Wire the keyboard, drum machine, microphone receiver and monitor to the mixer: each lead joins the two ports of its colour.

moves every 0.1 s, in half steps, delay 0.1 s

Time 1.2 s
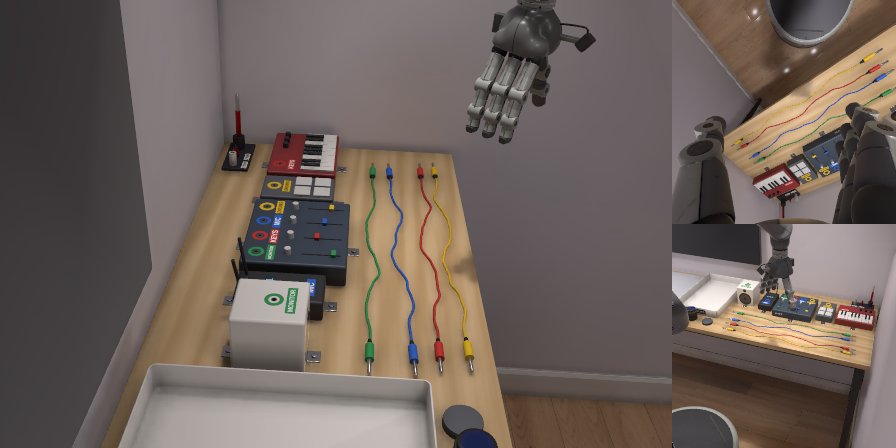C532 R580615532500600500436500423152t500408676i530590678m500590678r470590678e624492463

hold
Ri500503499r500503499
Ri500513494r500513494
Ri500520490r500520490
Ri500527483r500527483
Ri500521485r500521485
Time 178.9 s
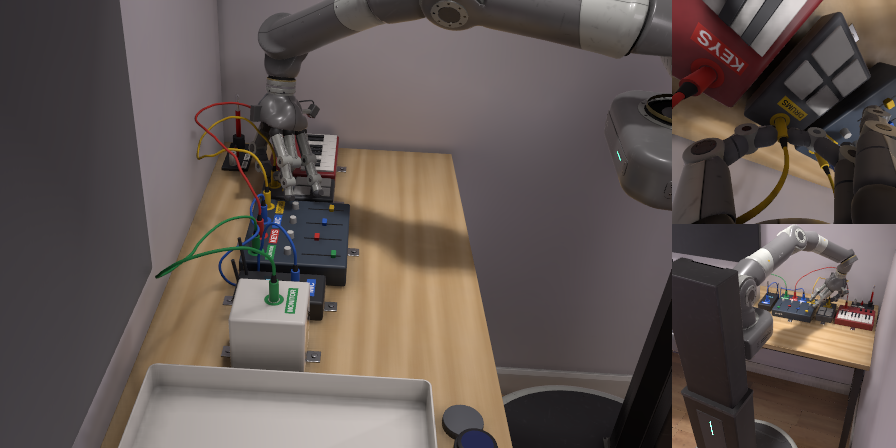C532 R473675572494596474563484424008t500481657i530608670m500512659r470595676e549567535

R500500500t500511494i500505496m500486490r500514493
R500498500496500498500t500498499i500510492m500504499r500517491
Rt500493501i500512491m500512501r500521487
R500498500t500492501m500513501r500516489
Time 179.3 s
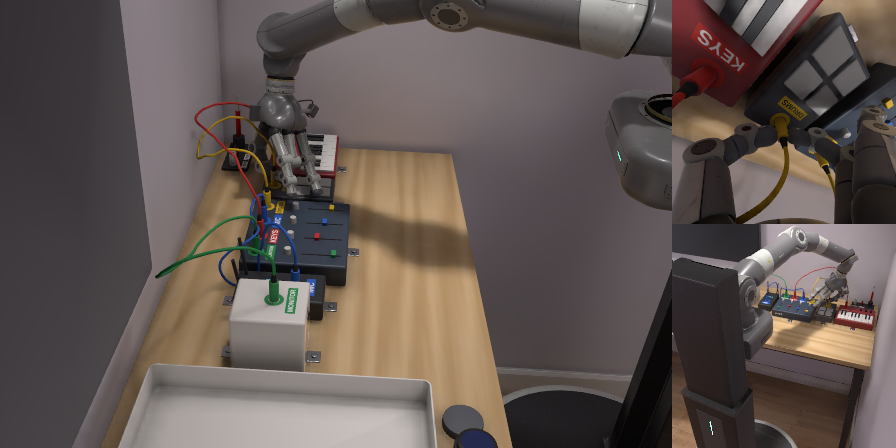C532 R473674572495596473563482424011t500480657i530610669m500515659r470609669e549568537

Rt500493501r500511491
Rt500497500m500503500r500507494
Ri500505496
R502498501t500497500i500505496m500502500
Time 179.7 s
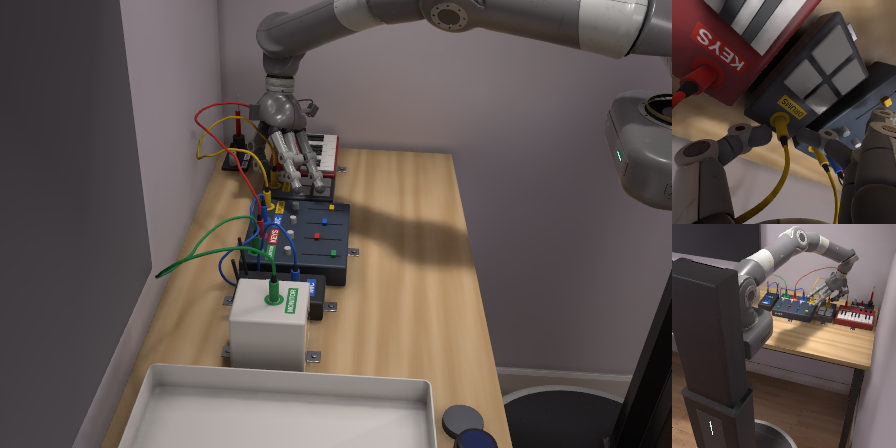C532 R473674572495596473563482424029t500473658i530616665m500525660r470624658e549568537

R510484507t500490502i500505496m500511502
R519466515t500487508i500505496m500517513
R531448523t500485513i500505495m500515513
R541438529i500504496
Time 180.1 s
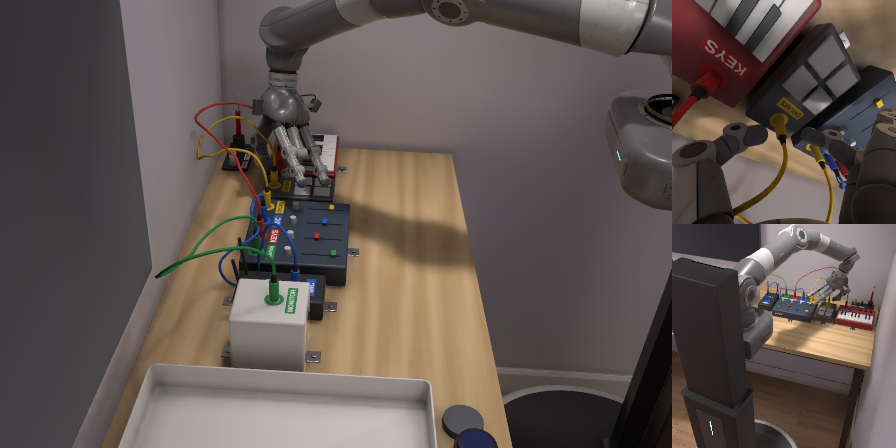C532 R477667576495596473563482424057t500461665i530621660m500541671r470625657e550561536

R548426528t500495506i500504496
R553418524i500503497
R555412507t500499500
R558412490504500497500t500501497
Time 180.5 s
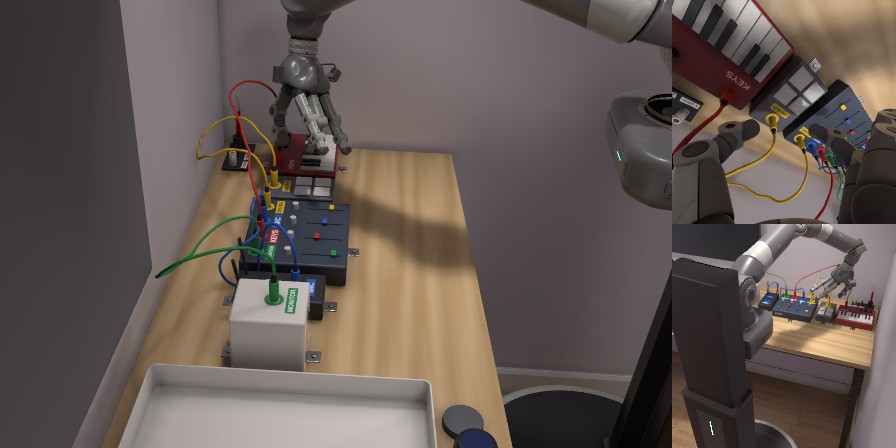C532 R487652581495596473563482424066t500455673i530620661m500544673r470625657e555543534

R566420478509500496500t500500498i500503497
R574430472514500496500
R582438469519502494500t500499501i500503497
R585442468523502492500i500503497
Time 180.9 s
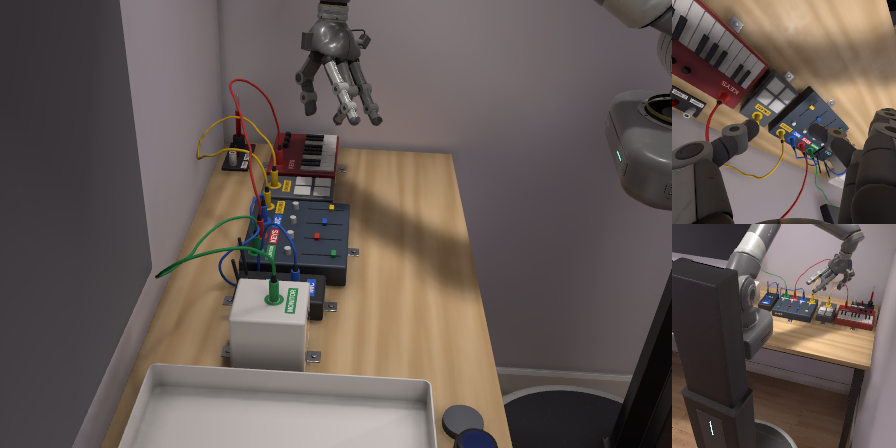C532 R503635576495598481562488423065t500455670i530619662m500544673r470625657e564523517

R578450469523500492500i500506495
R566458474520500492500
R550470483514500494500i500505496
R532480490511500497500i500503497
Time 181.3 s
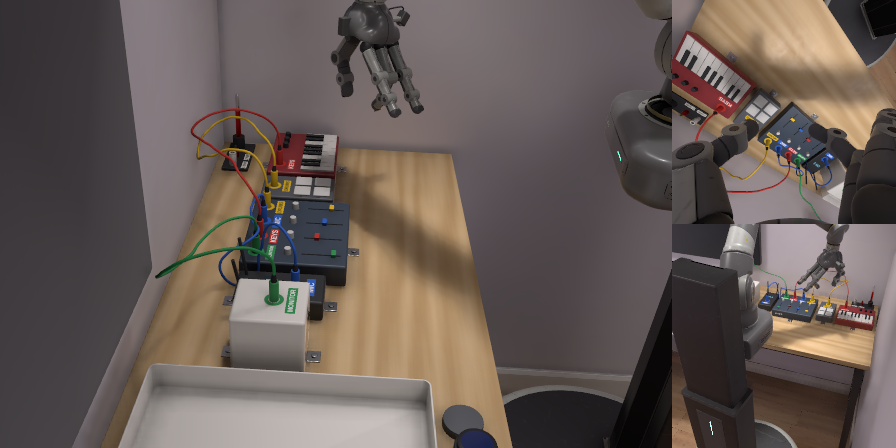C532 R519625570499600496561498421066t500454671i530623659m500544673r470625657e575511502

R514492494
hold
hold
hold
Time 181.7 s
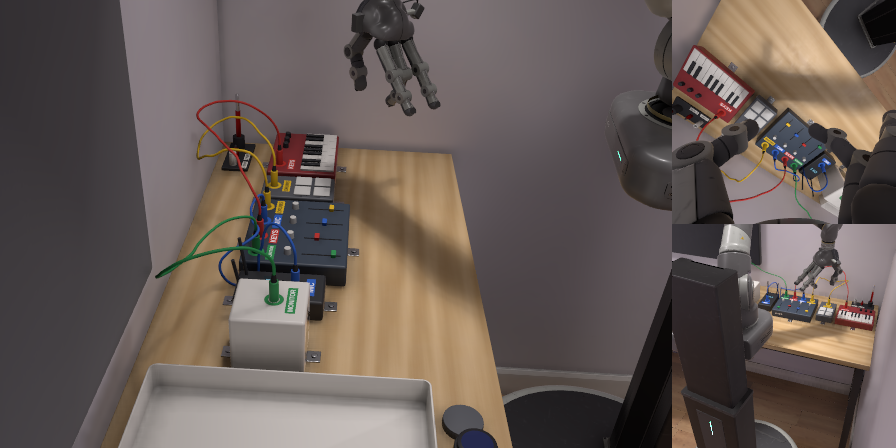C532 R522623570499600500561500421066t500454671i530624657m500544673r470625657e576510500

hold
hold
hold
hold
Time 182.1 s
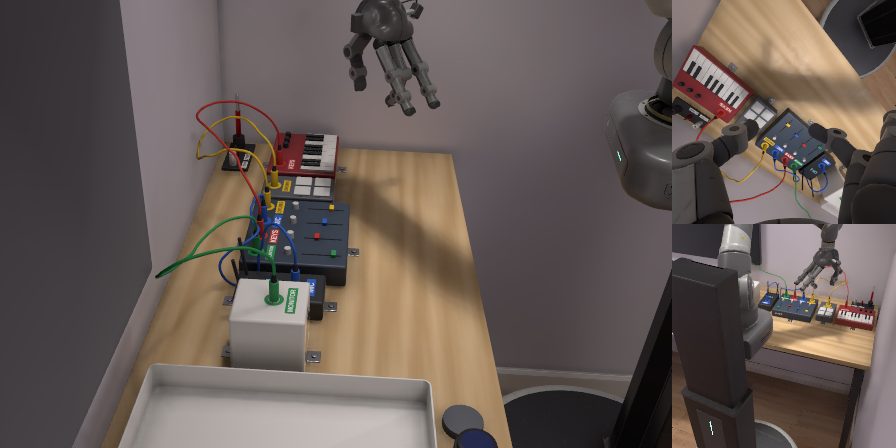C532 R522623570500600500561500421066t500454671i530625657m500544673r470625657e576510500

hold
hold
hold
hold
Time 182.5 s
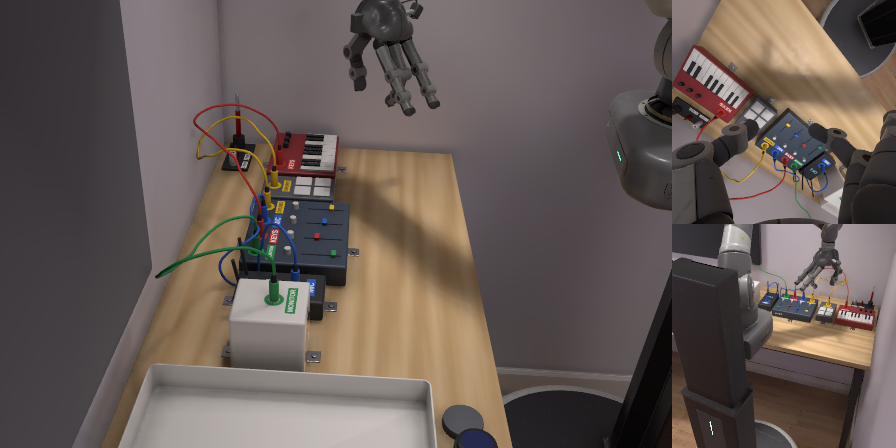C532 R522623570500600500561500421066t500454671i530625657m500544673r470625657e576510500

hold
hold
hold
hold
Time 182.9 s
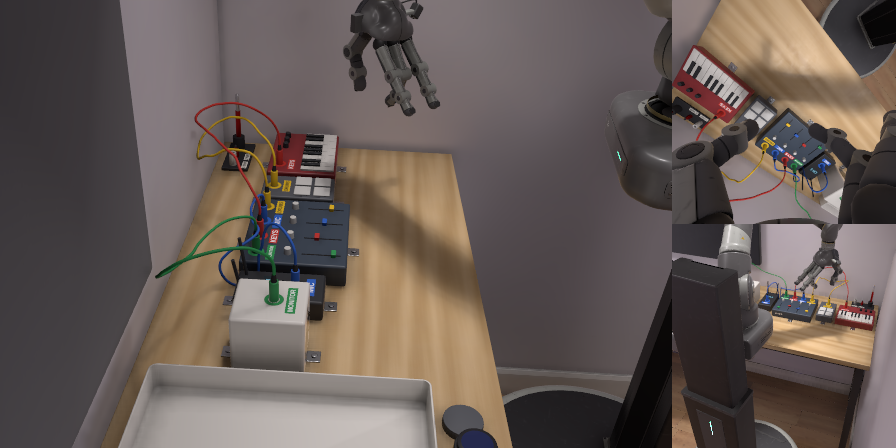C532 R522623570500600500561500421066t500454671i530625657m500544673r470625657e576510500

hold
hold
hold
hold
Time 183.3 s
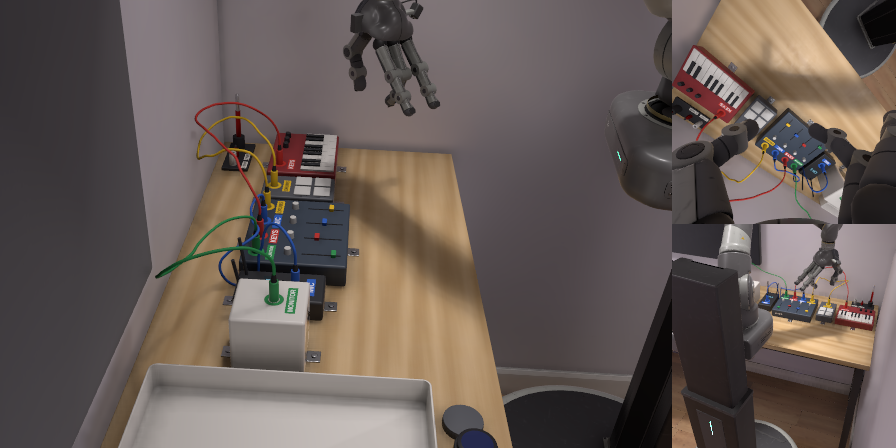C532 R522623570500600500561500421066t500454671i530625657m500544673r470625657e576510500

hold
hold
hold
hold
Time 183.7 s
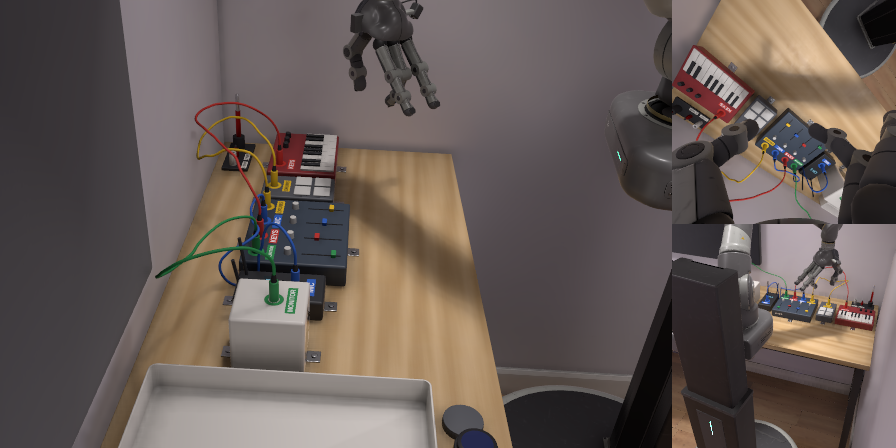C532 R522623570500600500561500421066t500454671i530625657m500544673r470625657e576510500

done
